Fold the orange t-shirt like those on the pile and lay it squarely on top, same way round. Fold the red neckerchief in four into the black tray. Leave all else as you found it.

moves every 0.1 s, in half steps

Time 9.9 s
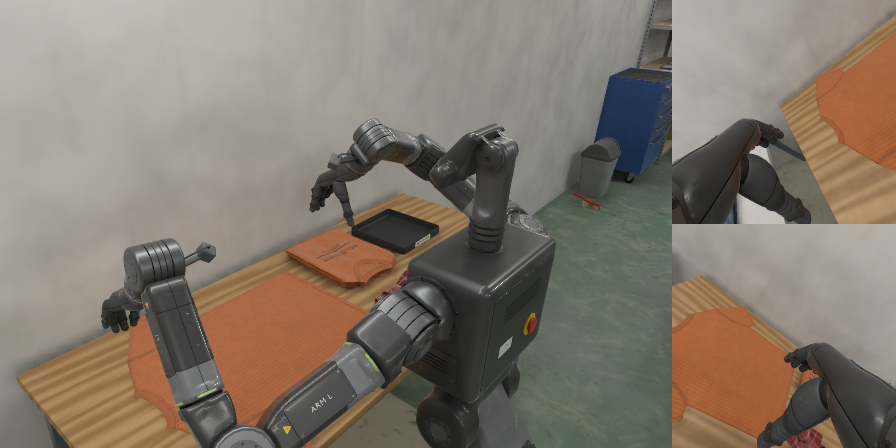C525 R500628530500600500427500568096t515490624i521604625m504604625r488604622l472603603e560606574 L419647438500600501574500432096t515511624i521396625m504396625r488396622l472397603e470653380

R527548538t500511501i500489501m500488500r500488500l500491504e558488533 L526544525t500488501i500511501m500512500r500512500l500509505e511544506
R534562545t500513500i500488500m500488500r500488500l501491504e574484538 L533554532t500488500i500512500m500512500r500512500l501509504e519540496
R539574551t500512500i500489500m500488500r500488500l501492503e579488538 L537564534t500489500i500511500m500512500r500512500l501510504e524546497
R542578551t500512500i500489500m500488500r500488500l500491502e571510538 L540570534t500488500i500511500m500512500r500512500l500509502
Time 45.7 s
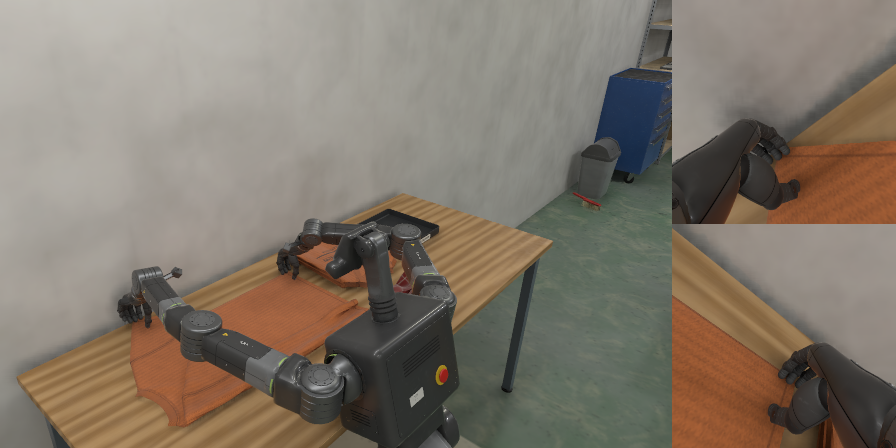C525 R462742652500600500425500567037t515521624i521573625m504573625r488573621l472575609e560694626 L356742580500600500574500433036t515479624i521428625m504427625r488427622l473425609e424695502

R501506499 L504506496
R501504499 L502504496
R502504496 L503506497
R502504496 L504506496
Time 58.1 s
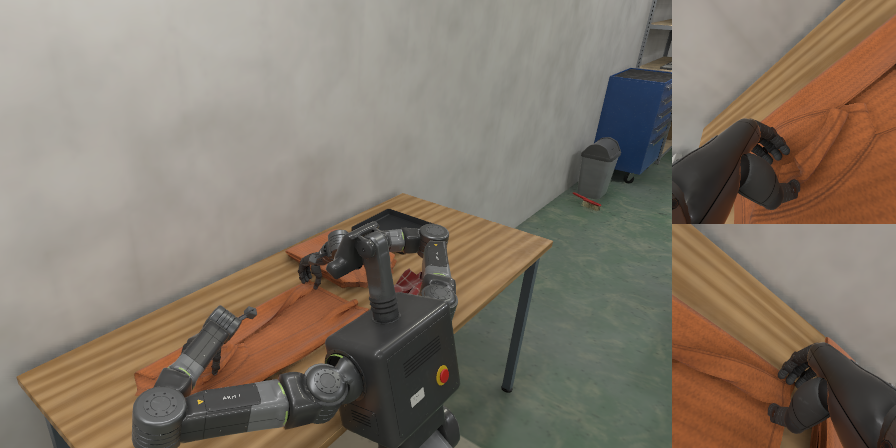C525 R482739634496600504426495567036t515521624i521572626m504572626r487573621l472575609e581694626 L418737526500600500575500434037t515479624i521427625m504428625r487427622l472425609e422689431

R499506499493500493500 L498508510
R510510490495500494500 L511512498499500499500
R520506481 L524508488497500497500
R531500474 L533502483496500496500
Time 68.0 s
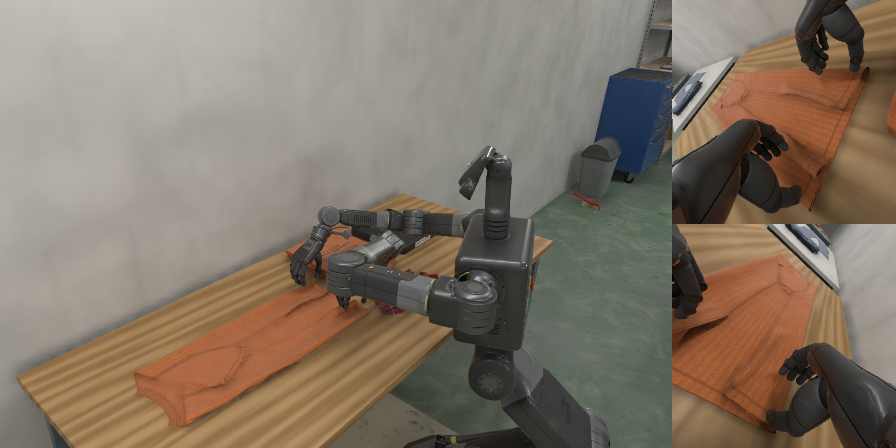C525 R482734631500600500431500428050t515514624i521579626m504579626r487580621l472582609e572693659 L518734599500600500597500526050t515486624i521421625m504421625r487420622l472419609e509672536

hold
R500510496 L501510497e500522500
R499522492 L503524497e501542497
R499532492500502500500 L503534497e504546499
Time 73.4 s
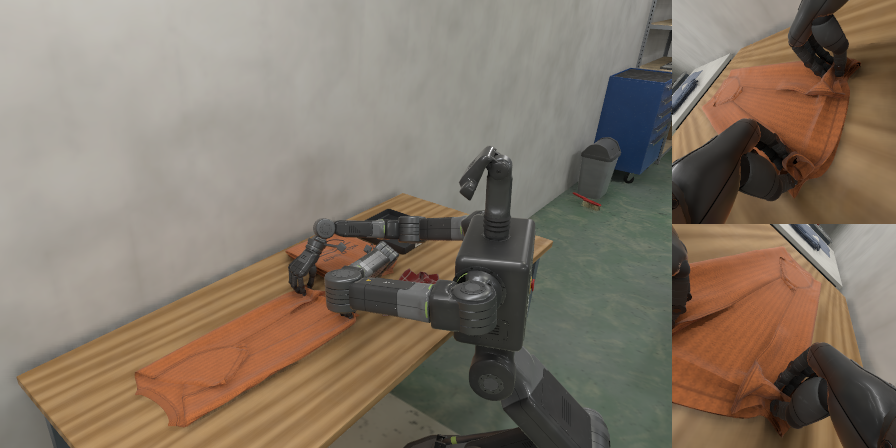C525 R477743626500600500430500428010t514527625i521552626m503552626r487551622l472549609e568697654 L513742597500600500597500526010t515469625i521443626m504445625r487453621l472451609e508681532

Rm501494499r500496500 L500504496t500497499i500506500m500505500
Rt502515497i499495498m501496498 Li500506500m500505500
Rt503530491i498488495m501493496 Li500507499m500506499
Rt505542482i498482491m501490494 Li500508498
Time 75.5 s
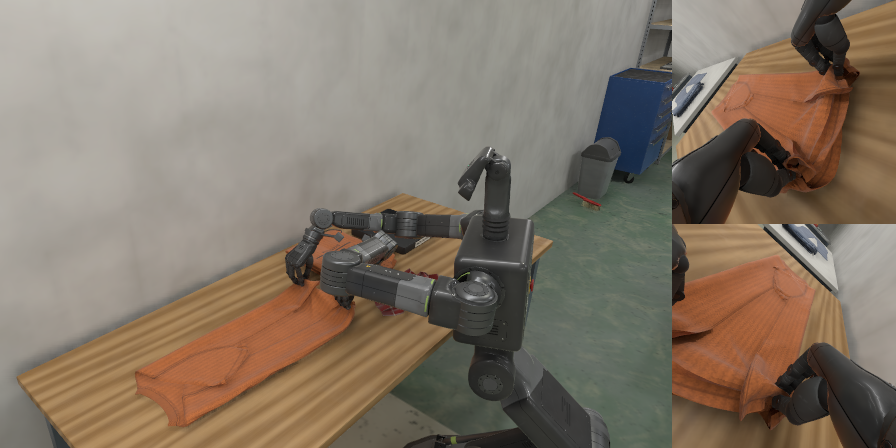C525 R475731623500600500431500428002t514533624i521549625m504550627r487548622l472549609e565692654 L511730594500600500596500526000t516463624i522449626m506451626r487453622l472451609e506665530

R485432484 L489432483499500503500e498436484
R485432484498500501500 L488432481e502434484
R485434484497500503500 L488434481497500503500e503436481
R484432481497500503500 L485434480500500504500e507432480
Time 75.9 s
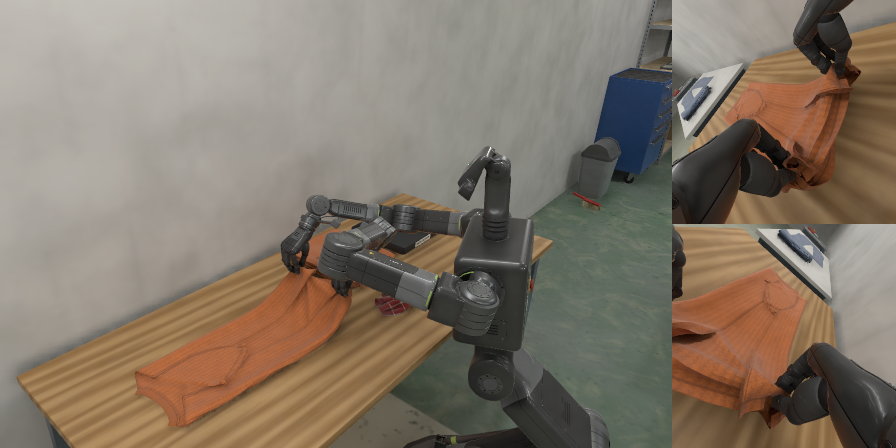C525 R471717621498600498431497428002t514533624i521549625m504550627r487548622l472549609e561685652 L508717591498600499596502527000t516463624i522449626m506451626r487453622l472451609e506652527

R484438481497500503500e487482488 L485438478500500504500e508434477
R479436480e477466479 L482438477500500504500e507442474
R480442478498500501500e475462476 L481442475497500503500
R481446480499500503500 L485448478
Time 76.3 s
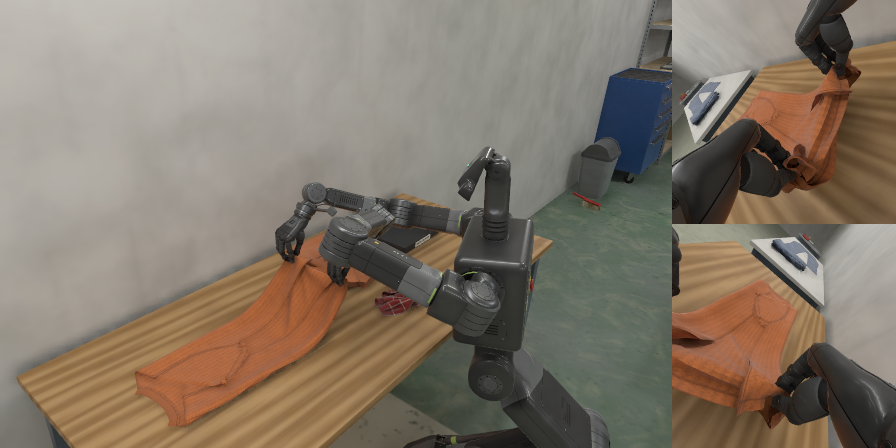C525 R467705617496600496431495428002t514533624i521549625m504550627r487548622l472549609e557679649 L505704587495600499596505526000t516463624i522449626m506451626r487453622l472451609e508640521

R489464483 L490464480
R493476492 L496478489501500502500
R499490496
R502498499498500501500
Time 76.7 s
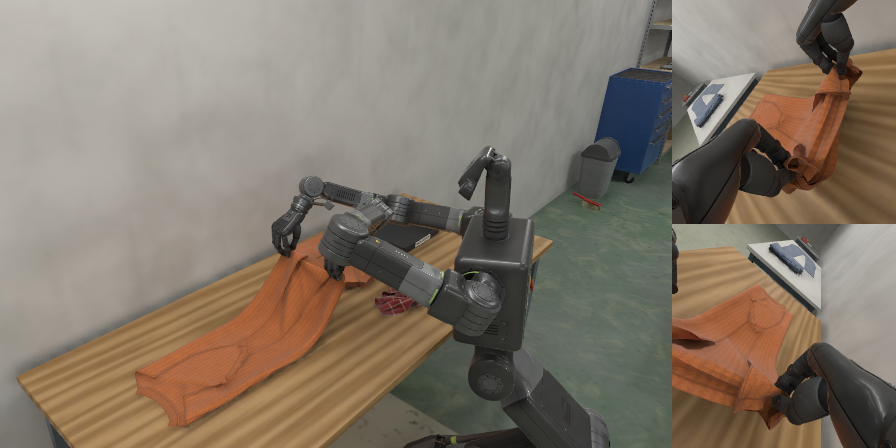C525 R465700615496600496431494428002t514533624i521549625m504550627r487548622l472549609e555676647 L503700584494600499596506526000t516463624i522449626m506451626r487453622l472451609e507638518

R502498499 L502498499
hold
hold
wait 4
B500501500
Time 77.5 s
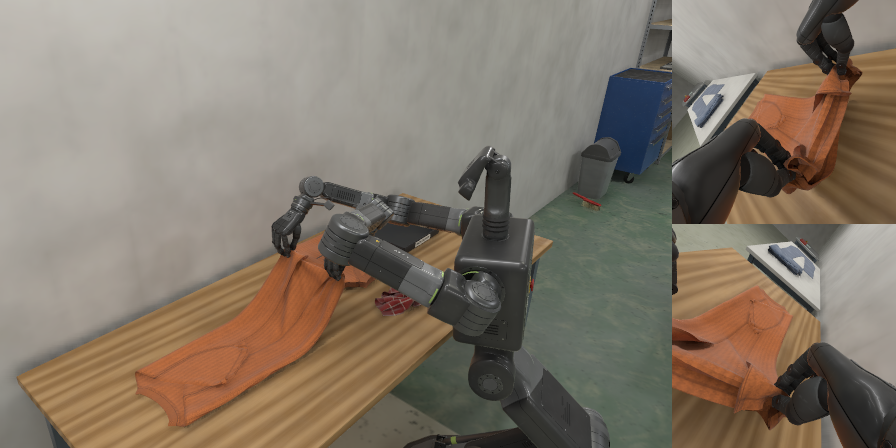C525 R465700615495600495431493428002t514533624i521549625m504550627r487548622l472549609e555676647 L503700585494600498596506526000t516463624i522449626m506451626r487453622l472451609e507638518

B502506500
B506515500
B510525500
R496500491502500499500 B513535500
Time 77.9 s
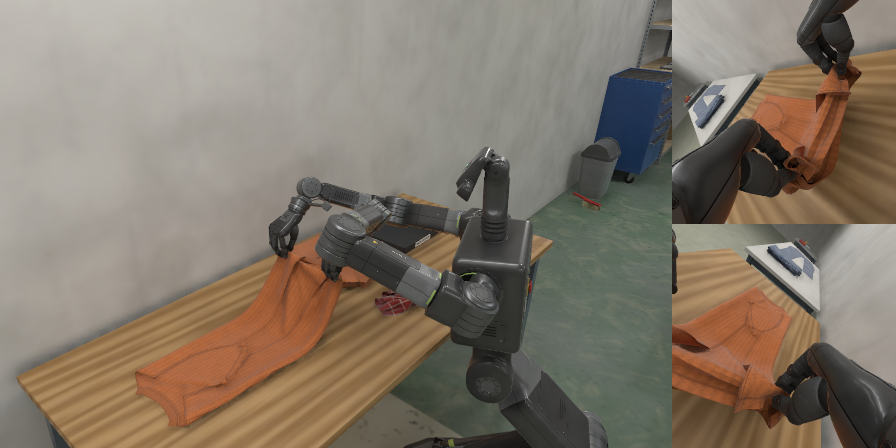C525 R462700611495600495431492428002t514533624i521549625m504550627r487548622l472549609e551676642 L500699581493600498596507526000t516463624i522449626m506451626r487453622l472451609e503638514

B516543500
B519551500
B521556500
B523561500
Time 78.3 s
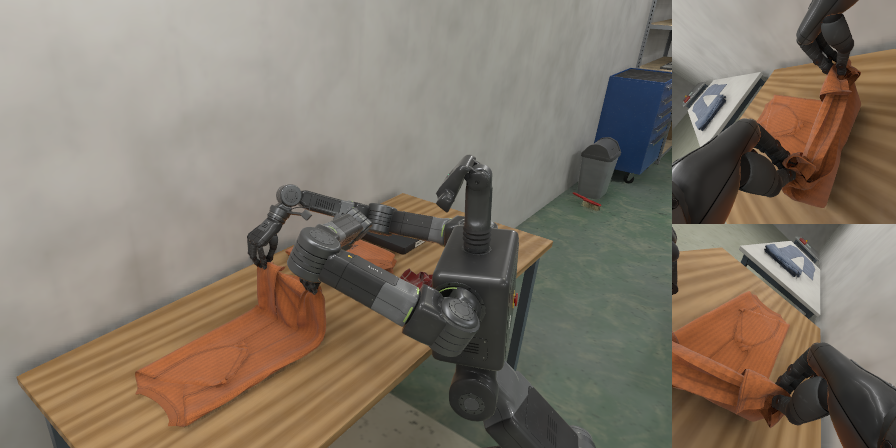C525 R447700594495600495431493428002t514533624i521549625m504550627r487548622l472549609e536676626 L484700564494600498596506526000t516463624i522449626m506451626r487453622l472451609e489638497

B524564500
B525566500
B525566501
B525565501
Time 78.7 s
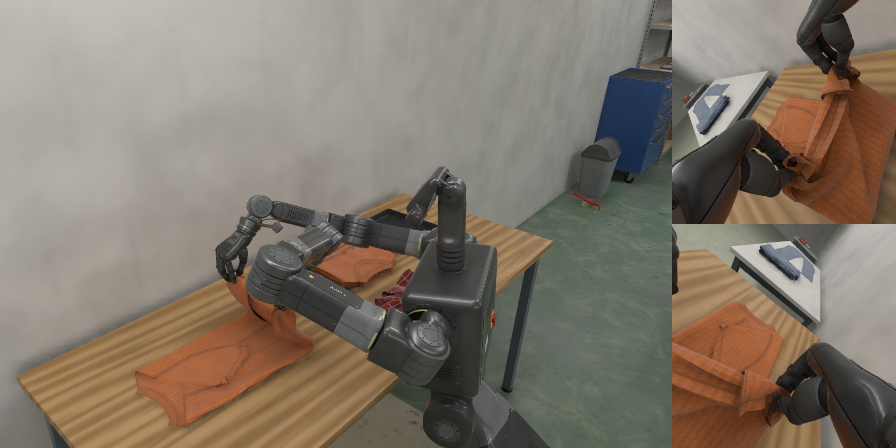C525 R427700572495600495431493428002t514533624i521549625m504550627r487548622l472549609e517676605 L465700542494600498596506527000t516463624i522449626m506451626r487453622l472451609e469638476

B523562500
B522558500
B520552500
B517544500
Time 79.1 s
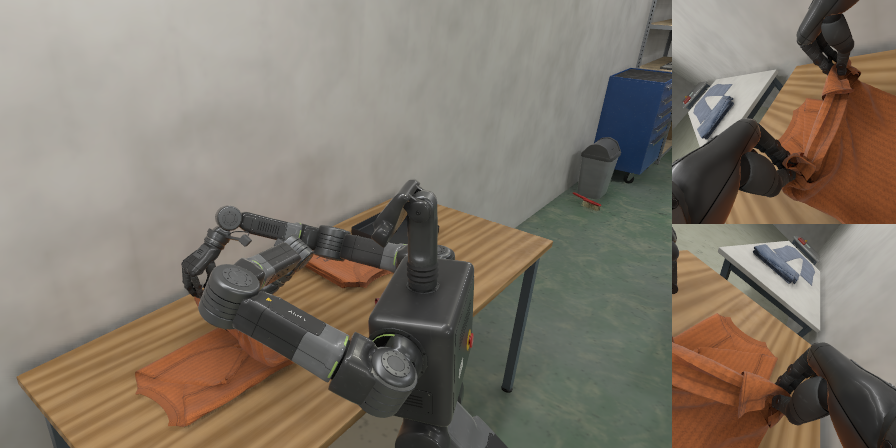C525 R409700552495600496431494428002t514533624i521549625m504550627r487548622l472549609e499676585 L447700522494600499596506527000t516463624i522449626m506451626r487453622l472451609e452638457

B514537500
B510528500
B507519500
R505496502
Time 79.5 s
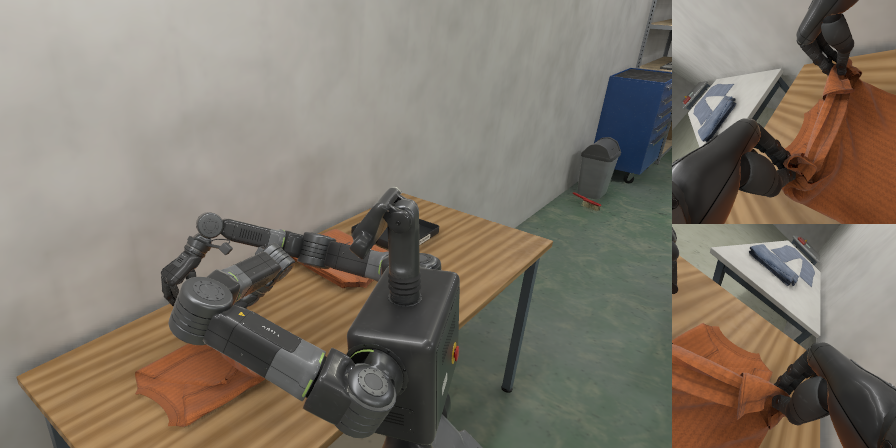C525 R400700542495600496431494428002t514533624i521549625m504550627r487548622l472549609e490676575 L438700512494600499596506527000t516463624i522449626m506451626r487453622l472451609e443638447

hold
hold
hold
hold
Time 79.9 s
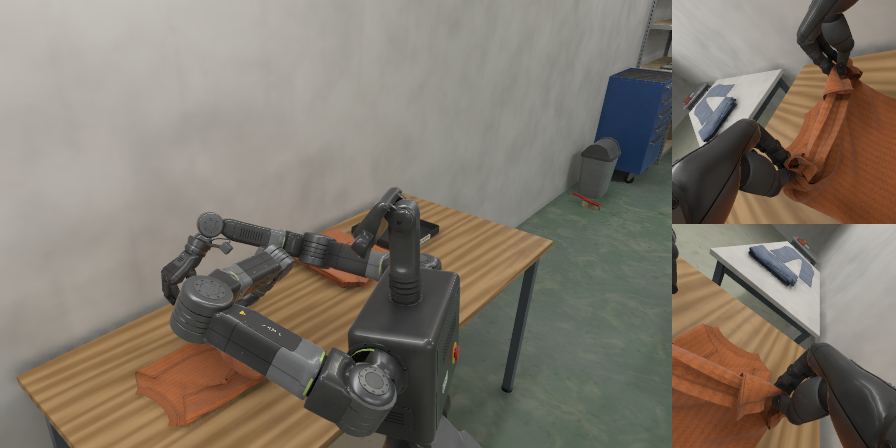C525 R401700543495600495431493428002t514533624i521549625m504550627r487548622l472549609e490676575 L438699513494600498596507526000t516463624i522449626m506451626r487453622l472451609e443638446

hold
hold
hold
hold
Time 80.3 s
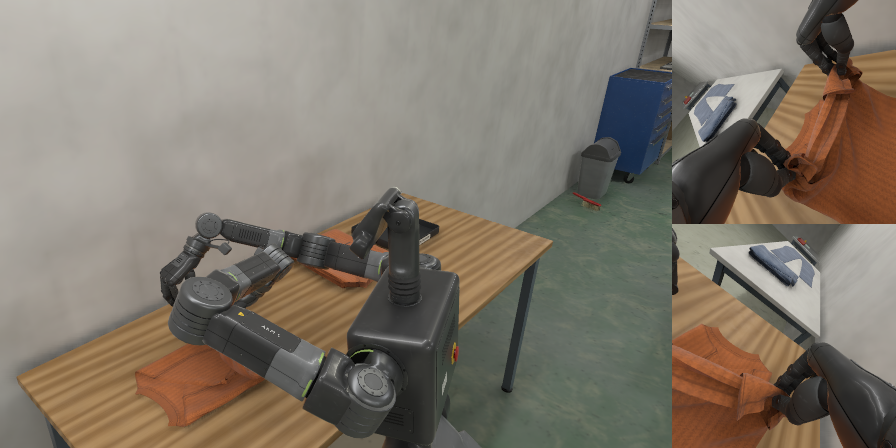C525 R400700543495600495431493428002t514533624i521549625m504550627r487548622l472549609e490676575 L438700512494600498596506527000t516463624i522449626m506451626r487453622l472451609e442638446

hold
hold
hold
R504498499 L502498499
R505498502 L505498502 B501502500
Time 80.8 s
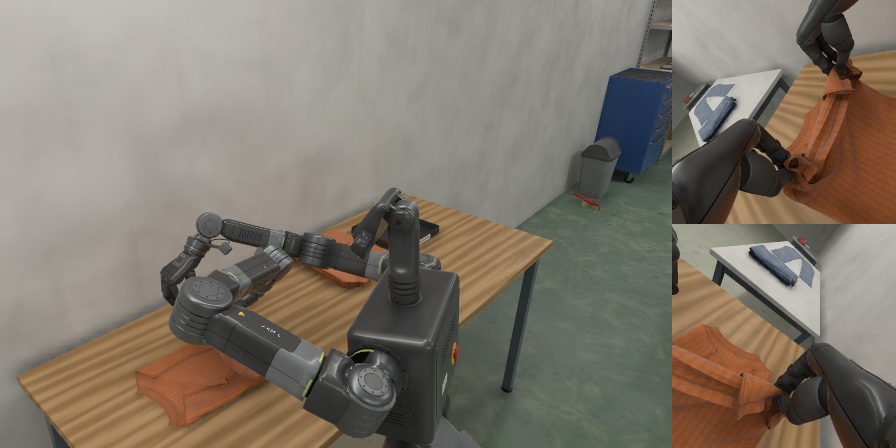C525 R400700543495600495431493428002t514533624i521549625m504550627r487548622l472549609e490676575 L438700513494600498596506527000t516463624i522449626m506451626r487453622l472451609e442638446

R509498505 L509498505 B502504500
R511498506 L511498506 B503506500
R514498507 L512498508 B503508500
R515498511 L515498511 B504509500
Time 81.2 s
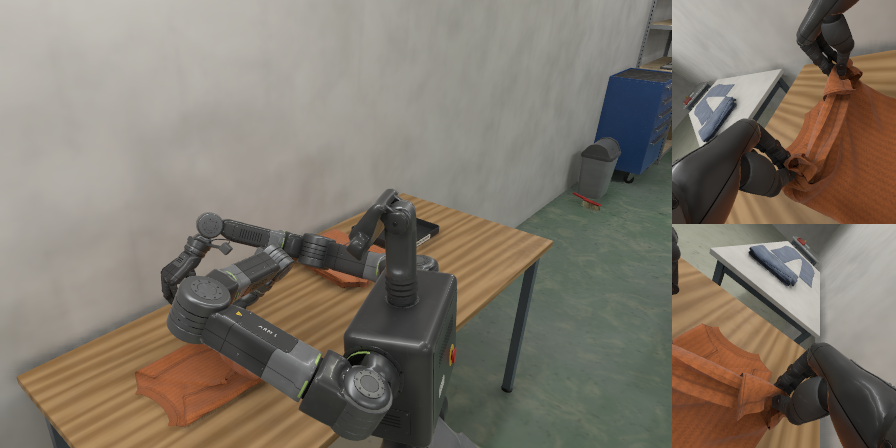C525 R400701543495600495431493428002t514533624i521549625m504550627r487548622l472549609e490677575 L438700513494600498596506527000t516463624i522449626m506451626r487453622l472451609e441638447

R519496514 L520498513 B505511500
R522496517 L522498517 B506512500
R523498519 L523498519 B506513500
R525498520 L525498520 B507514500
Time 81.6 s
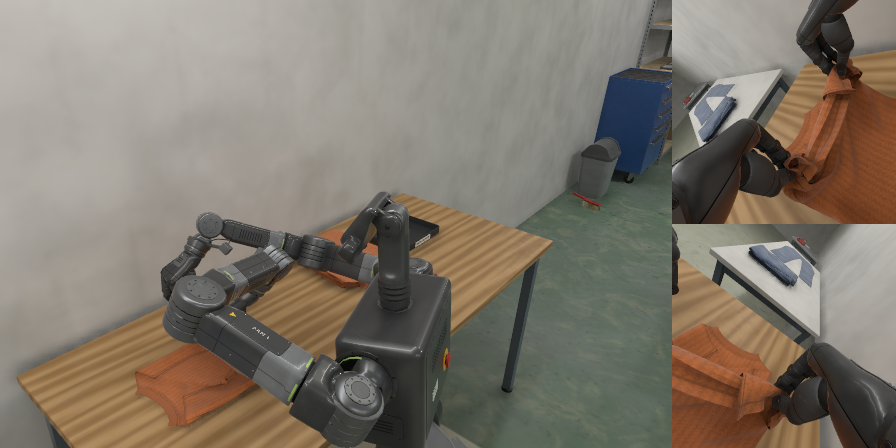C525 R400700543495600495431493428002t514533624i521549625m504550627r487548622l472549609e489678575 L438700513494600498596506527000t516463624i522449626m506451626r487453622l472451609e439638448

R525498520 L525498520 B507514500
R528496521 L526498522 B507515500
R526498522 L526498522 B507515500
R526496522 L528496521 B507515500
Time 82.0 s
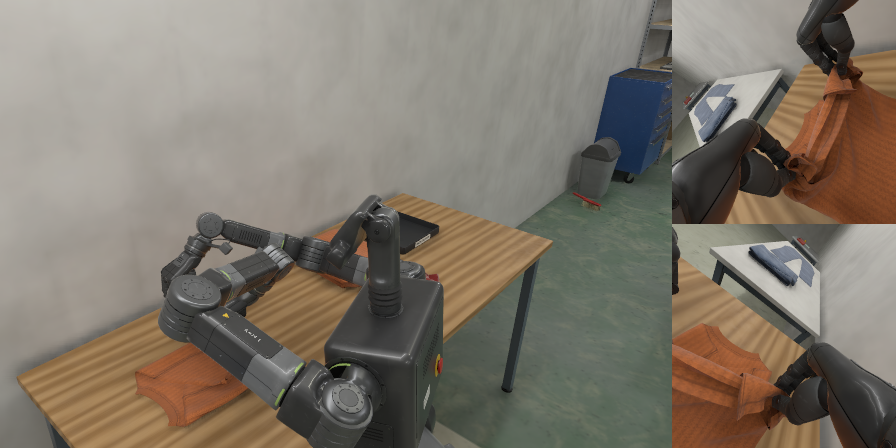C525 R400700543495600495431493428002t514533624i521549625m504550627r487548622l472549609e489680575 L438700513494600498596506527000t516463624i522449626m506451626r487453622l472451609e437639449

R525496520 L525496520 B507515500
R525498520 L525498518 B506514500
R524498516 L525498518e517498526 B506513500
R522498517 L524498516e516498524 B506512500
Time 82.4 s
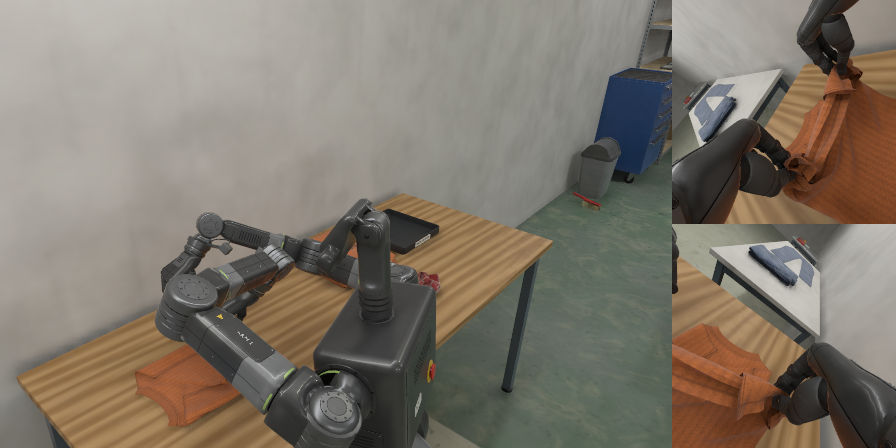C525 R400700543495600495431493428002t514533624i521549625m504550627r487548622l472549609e488681574 L438700513494600498596506527000t516463624i522449626m506451626r487453622l472451609e435639450

R519496514 L519498516e515498520 B505511500
R516498513 L516498513 B504509500
R514498509 L514498509 B504508500
R514496507 L511496506 B503506500
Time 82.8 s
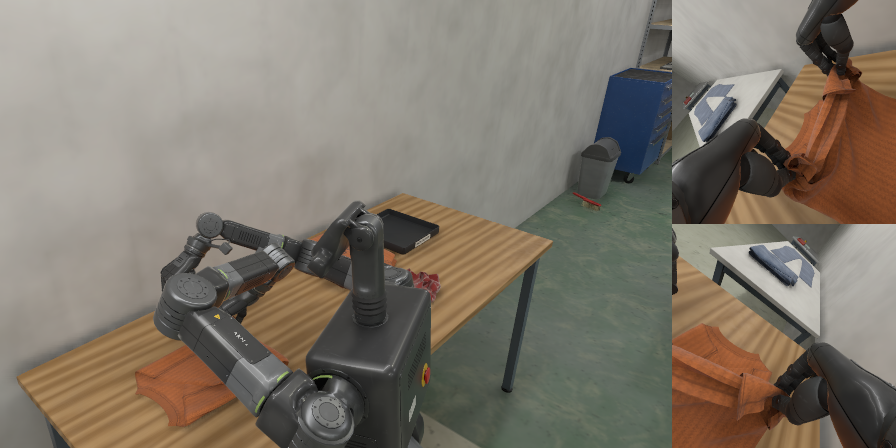C525 R400700543495600495431493428002t514533624i521549625m504550627r487548622l472549609e488681574 L438700513494600498596507526000t516463624i522449626m506451626r487453622l472451609e434639450

R509498505 L508498503 B502504500
L504498500 B501502500
R504496499 L504498500
hold
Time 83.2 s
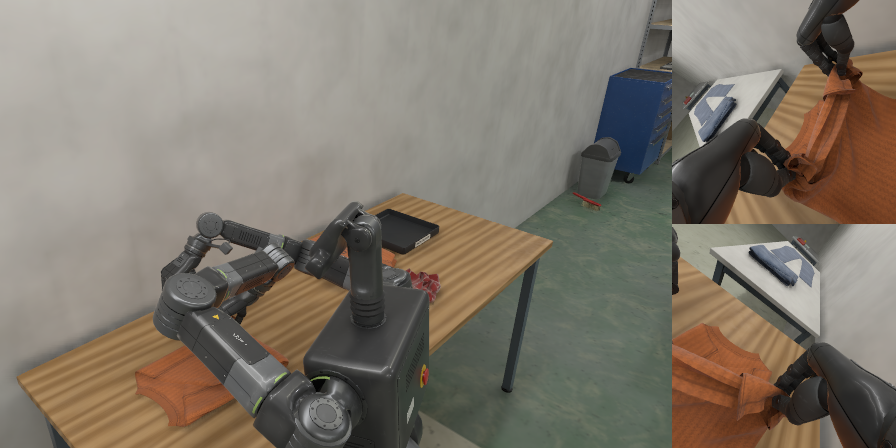C525 R400700543495600495431493428002t514533624i521549625m504550627r487548622l472549609e488682573 L438700513494600498596506527000t516463624i522449626m506451626r487453622l472451609e434639450

hold
hold
L500498496
hold
hold
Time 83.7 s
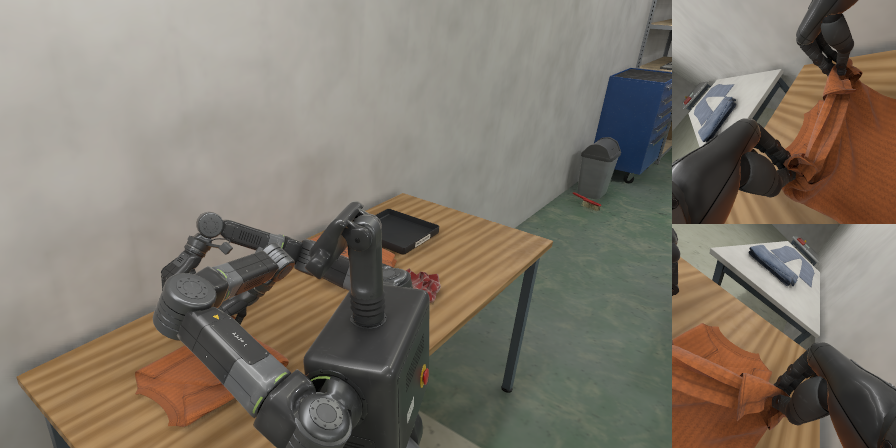C525 R400700543495600495431493428002t514533624i521549625m504550627r487548622l472549609e488682573 L438700513494600498596506527000t516463624i522449626m506451626r487453622l472451609e434639450

hold
R497506493 L497506493
R490516487502502499500 L490516487501500497500
R483528479503502497500 L483530479
R479536474505502496500 L476536473502500495500e469536476
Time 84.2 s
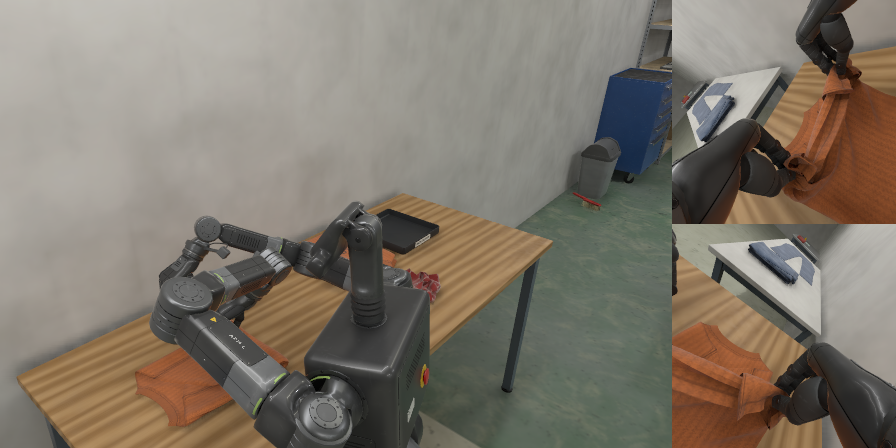C525 R399704541496600496430494428002t514533624i521549625m504550627r487548622l472549609e487683572 L436703511495600499596505527000t516463624i522449626m506451626r487453622l472451609e432641448

R476542473505504496500 L475544471502502495500e465550473
R475546471505504496500 L475546471501500493500e463554467
R476546473505504496500 L476548473502500495500e472548473
R479552474505504496500 L476550473502500495500e477526470
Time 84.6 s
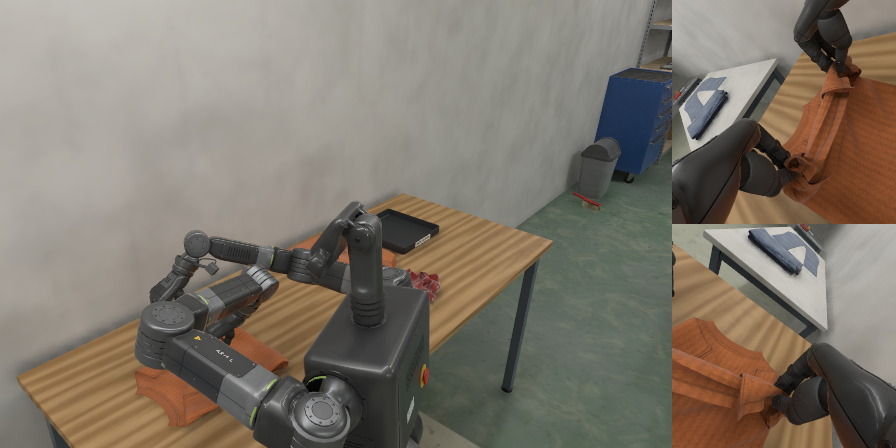C525 R394714536500600499429499430002t514533624i521549625m504550627r487548622l472549609e482685568 L431713506499600500596501526000t516463624i522449626m506451626r487453622l472451609e425651442

R478546477505504496500 L477548475501500493500e485506474
R480550476506504493500 L477550475501500493500e486510476
R478548477507504495500 L477550475503500492500
R478550477507504495500 L477552475503500492500
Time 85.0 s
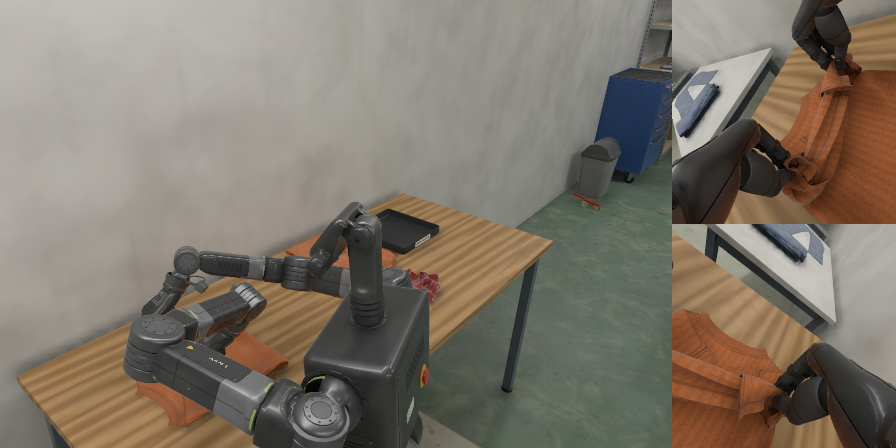C525 R389724532503600503427505432002t514533625i521549625m504550627r487548622l472549609e478688562 L426723502504600501596496526000t516463624i522449626m506451626r487453622l472451609e421653437

R480550478507506495500 L478550477501500493500
R481546480505506496500 L479546480501500493500e485538474
R485538484505506496500 L483536485502500495500e487538477
R489526489503504497500 L488526487502500495500e491526482
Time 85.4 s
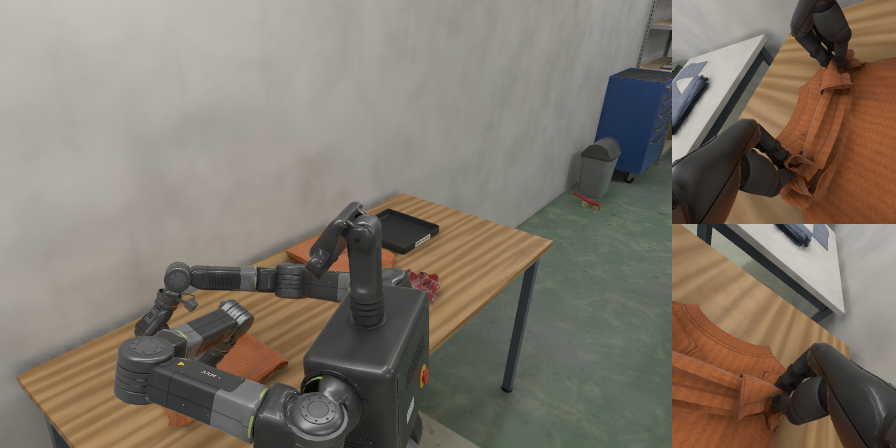C525 R385734529507600506425510435002t514533625i521549625m504550627r487548622l472549609e474690557 L422733498509600503596490526000t516463624i522449626m506451626r487453622l472451609e418661431

R495512493 L495514493
hold
hold
hold
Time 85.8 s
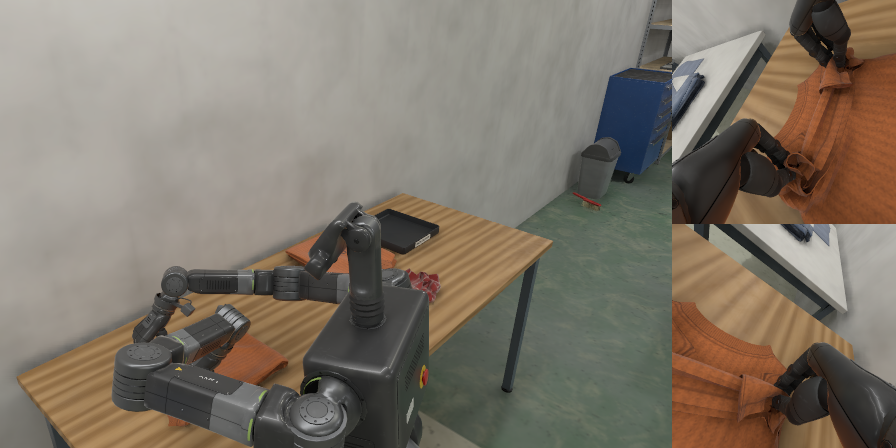C525 R384735528508599507424510436002t514533625i521549625m504550627r487548622l472549609e473691555 L421735497510599503596489526000t516463624i522449626m506451626r487453622l472451609e418662430

L501498497
hold
Rt505537483i497482491m501489494r500502500l500502500 Lt504466483i497520491m499510494r500497501l499497500
R500498496499500503500t503518493i499500499m500504498r500508500l498510501 L499498496499498503500t501486493i499502498m498496498r500492501l498488502
R498498494t501493499i500521502m500517500r499525501l499522501 L497498497498498505500t500511500i499480501m499481500r498473502l499476501
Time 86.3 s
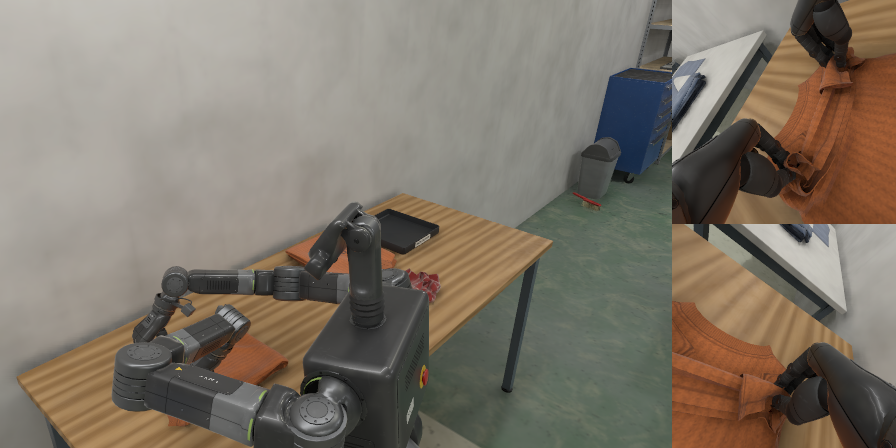C525 R384736528507600506424510436003t514535624i522552626m503554626r487552622l471555610e473691556 L421735497509600502596490527000t515463624i521448626m506448626r487448622l471444610e418662430

R498498494497500503500t501483500i499526500m500528501r499527500l500524500 L497498497498496505500t499521501i499475500m498478500r499471501l501475500
R498496494497500503500t501477501i499525498m501523499r501519500 L497498497500496504500t500525501i499474497m498482499r501480499l501485499
R499498496497500503500t500485501i499513498m501512498r501509499l501509499 L497500497500496504500t500515500i500487498m498487499r502492498l502492499
R498498494497500503500t500496500i500504499m501502498l501506499 L499500496500498504500t500505499l501496499
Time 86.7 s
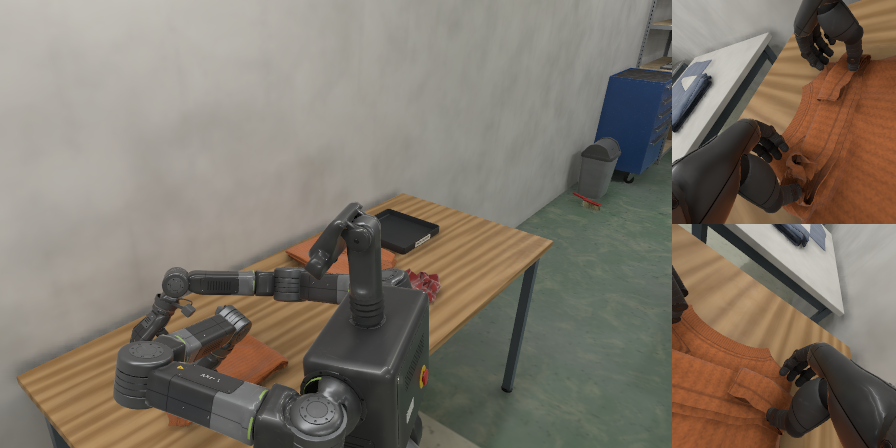C525 R383736527505600504424507436048t515515624i520578625m504578625r487576622l472576610e473692555 L420735496506600502595494529046t515484624i521422625m504425625r488423622l472423610e418662431

R498498494497500503500 L499500496500496504500t500499500i500501501m500496501
R498498494497500503500 L497498497500496504500t500499500m500499500
R498498494498500505500 L497498497498496505500i500501500l500499500
R498500494 L496498495
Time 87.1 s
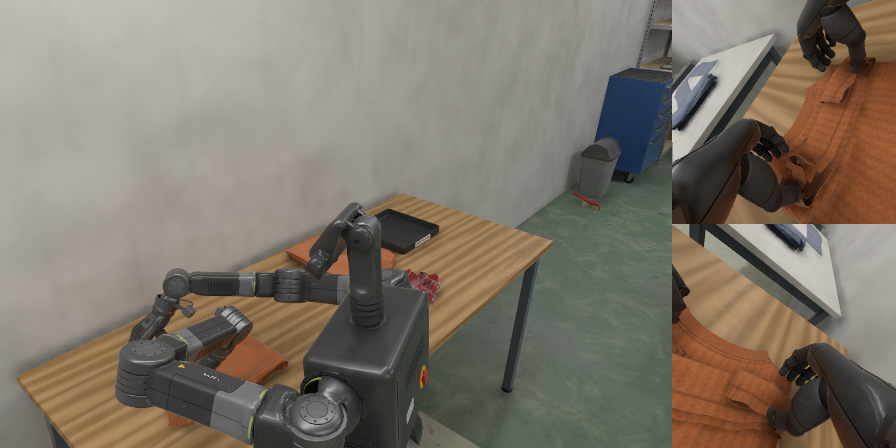C525 R382736526502600502424503435046t515516624i521578625m504577625r487577622l472580609e474693555 L419735496503600501595497532045t515483624i521423625m504423625r488423622l472421609e419662432

R499498496497502503500 L498500494498496505500
R498498494497500503500 L496500495
R500498494497500503500 L499500496500496504500
R497502493 L496502495499496503500
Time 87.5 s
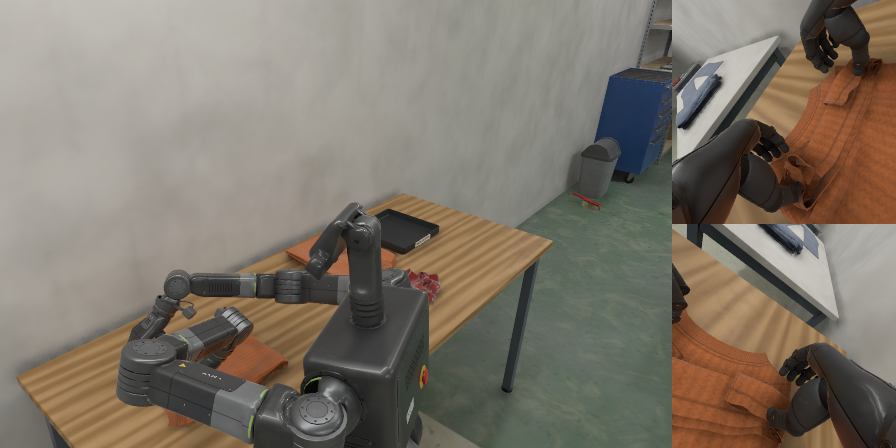C525 R382736525501600500424501436046t515516624i521578625m504577625r487577622l472580609e474694556 L418736495500600500594500534045t515483624i521423625m504423625r488423622l472421609e419662433

R494506491 L494506491499492503500
R490508485 L488508486500492500500
R482504477 L482504477500494500500
R477500470 L477500470
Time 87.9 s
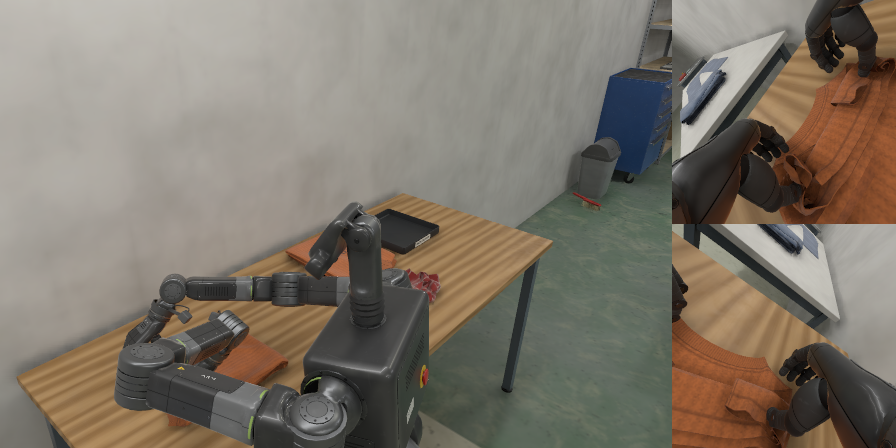C525 R379738522501600500423501436046t515516624i521578625m504577625r487577622l472580609e472694553 L415737492500600500592500538045t515483624i521423625m504423625r488423622l472421609e418663432

R475496469501500502500 L477498468500498500500
R477496468 L475500469
R475498471 L475500471500498500500e493492473
R475498471 L475498471
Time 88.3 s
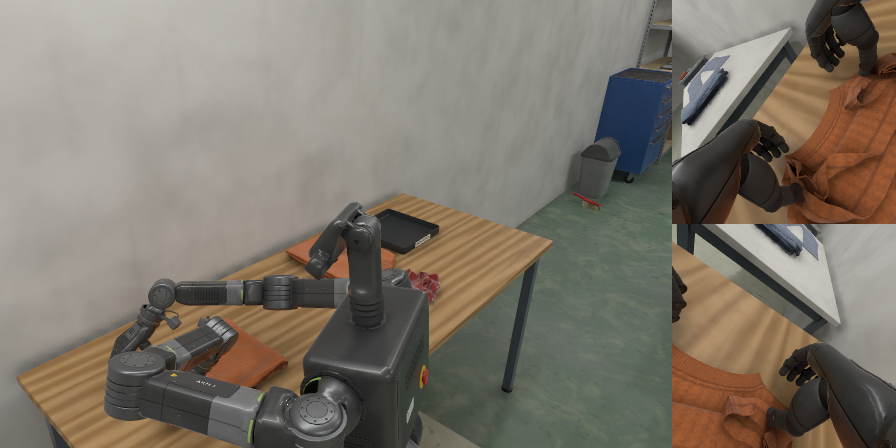C525 R374738516500600500423500436046t515516624i521578625m504577625r487577622l472580609e467692546 L410738487500600500592500539045t515483624i521423625m504423625r488423622l472421609e416663426

R475498471 L475498471501496502500
R483490474 L481490473
R491474484 L489476483
R500462494 L496464491500500500500
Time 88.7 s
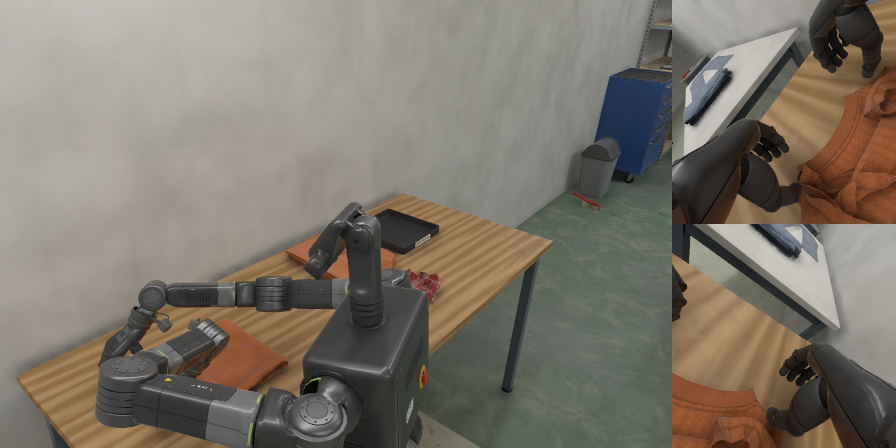C525 R370735512500600500423500436046t515516624i521578625m504577625r487577622l472580609e464689540 L406735482499600500591500541045t515483624i521423625m504423625r488423622l472421609e415661420

R503458497 L500460496
R504466499 L500468496
L501482497
hold
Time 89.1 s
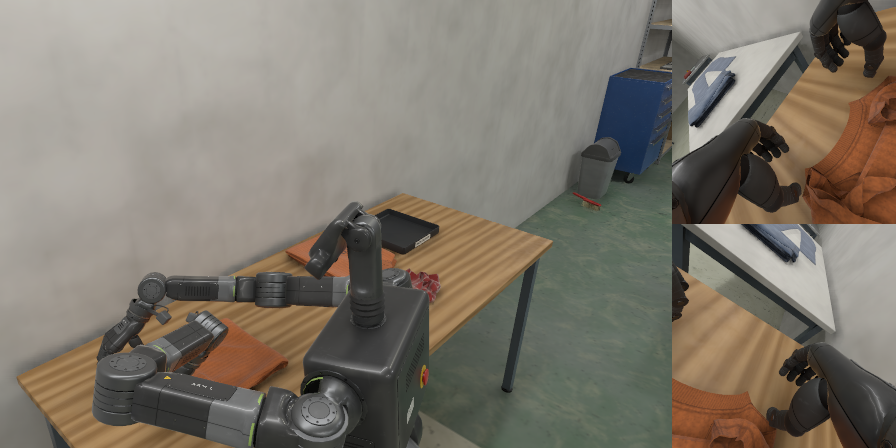C525 R370730512500600500423500436046t515516624i521578625m504577625r487577622l472580609e463687541 L406730481500600500591500541045t515483624i521423625m504423625r488423622l472421609e415658418

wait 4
L503498501
hold
hold
hold
R512492514 L509492516500502500500
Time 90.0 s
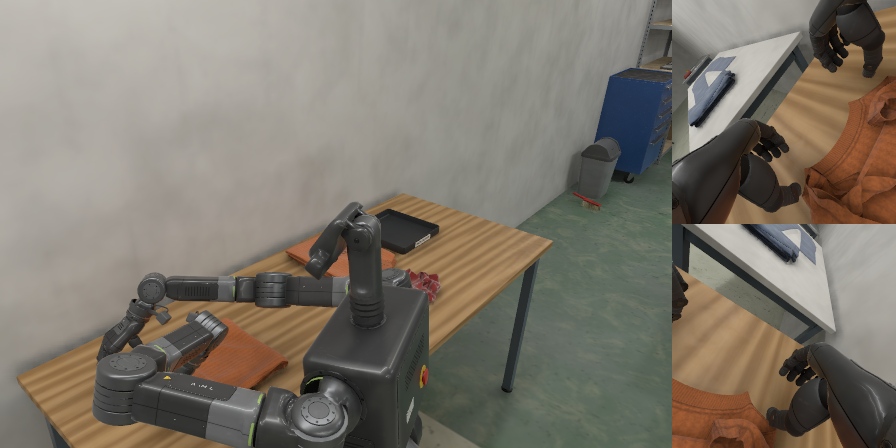C525 R370730512500600500423500436046t515516624i521578625m504577625r487577622l472580609e463687541 L406730482500600500591500541045t515483624i521423625m504423625r488423622l472421609e415658419

R523486530500498500500 L516486535500504500500
R536482552e528500553 L528482558500506500500e513492553
R545482564500496500500 L533482573500506500500e519494570
R551484574500496500500 L537484582500506500500e524498576
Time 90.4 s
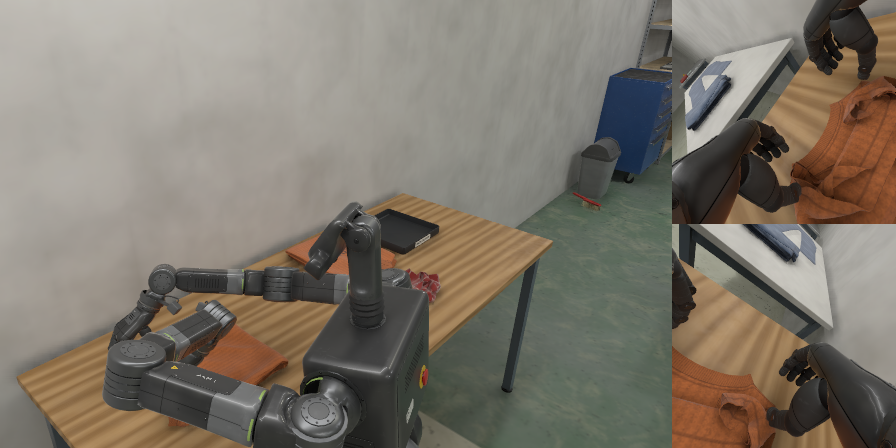C525 R376727521500600501424500435046t515516624i521578625m504577625r487577622l472580609e469687550 L410727492500600500593500538045t515483624i521423625m504423625r488423622l472421609e418657428

R551488574497494499500 L541490585500508500500e529502577
R551494572 L541496585e531524576
R547498569500496500500 L543504586502506499500e532552574
R548506565502496499500 L542512582502504499500e533572571
